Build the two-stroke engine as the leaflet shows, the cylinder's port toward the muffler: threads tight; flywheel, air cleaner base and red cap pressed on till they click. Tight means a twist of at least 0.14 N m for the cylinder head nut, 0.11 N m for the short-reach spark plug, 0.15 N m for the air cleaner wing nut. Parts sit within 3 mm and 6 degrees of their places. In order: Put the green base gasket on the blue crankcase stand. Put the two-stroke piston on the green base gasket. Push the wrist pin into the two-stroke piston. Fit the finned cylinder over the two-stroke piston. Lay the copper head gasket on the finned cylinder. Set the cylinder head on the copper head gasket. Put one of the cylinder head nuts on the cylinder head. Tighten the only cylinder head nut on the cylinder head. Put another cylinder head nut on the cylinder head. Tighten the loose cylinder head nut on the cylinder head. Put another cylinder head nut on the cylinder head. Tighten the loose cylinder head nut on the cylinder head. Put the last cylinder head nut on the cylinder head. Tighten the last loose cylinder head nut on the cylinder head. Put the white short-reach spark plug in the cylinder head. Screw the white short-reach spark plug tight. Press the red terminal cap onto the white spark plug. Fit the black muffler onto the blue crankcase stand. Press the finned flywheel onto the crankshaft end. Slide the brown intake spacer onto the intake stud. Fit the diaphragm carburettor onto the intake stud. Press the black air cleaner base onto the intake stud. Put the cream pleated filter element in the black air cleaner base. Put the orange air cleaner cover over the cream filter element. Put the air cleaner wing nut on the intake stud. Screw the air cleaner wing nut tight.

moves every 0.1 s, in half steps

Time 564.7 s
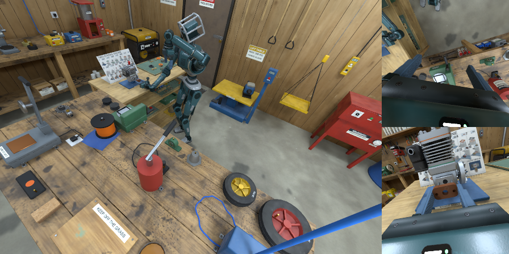C544 R382743663419500558558500581055e458724696 L476641554500600500542500409110e542620552

R492500506
R494500506
R494498505
hold
hold
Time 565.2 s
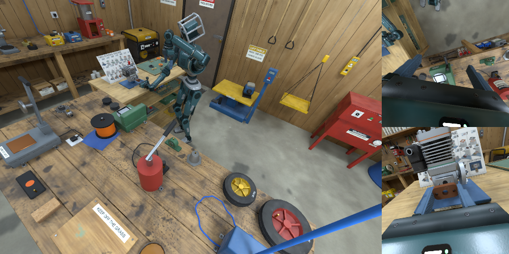C544 R380742664419500558558500581055e457724697 L476641554500600500542500409110e542620552

R500500500
hold
R497500503
R487500508
R478500516
R473500519
R473500521
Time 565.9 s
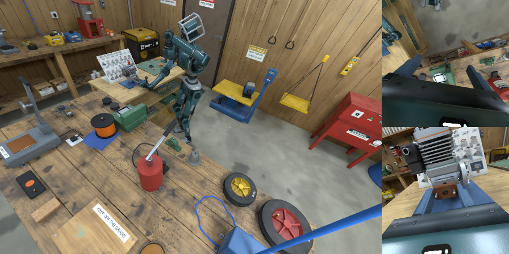C544 R376743667419500558558500581055e455723699 L476641554500600500542500409110e542620552

R473500521
R475500519
R483500514
R491500508
R497500503
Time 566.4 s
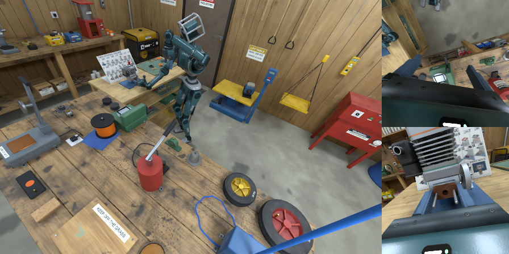C544 R371743671419500558558500581055e453723701 L476641554500600500542500409110e542620552

R497500503
hold
hold
R499500502501500498515
hold
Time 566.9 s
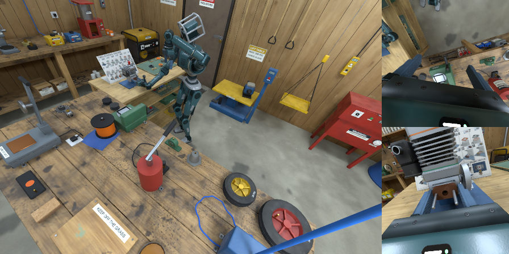C544 R370743672419500558558499581064e453723701 L476641554500600500542500409110e542620552

R500500500500500500500
hold
hold
hold
R524500483
R549500463
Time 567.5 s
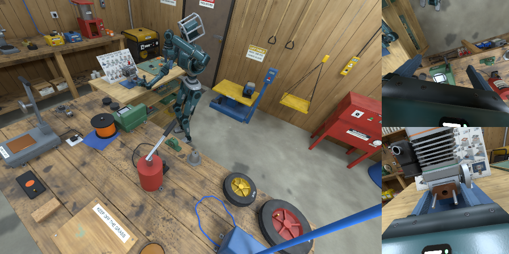C544 R372743670419500558558499581070e453723700 L475641554500600500542500409110e542620552

R566500451
R569500453
R563498465493494502500
R554498488483486501500
R540496525477478501500
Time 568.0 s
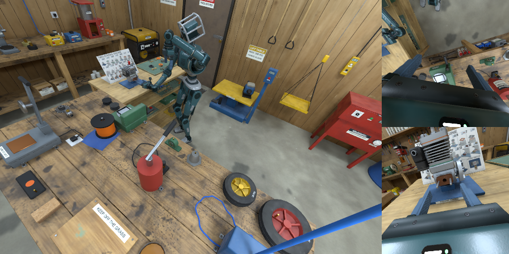C544 R389742660416503554554505584070e462727700 L476641554500600500542500409110e542620552

R529494555473472500500
R516492574466464500500
R505490583463458499500
R500490588462454494506
R497490589463450490500
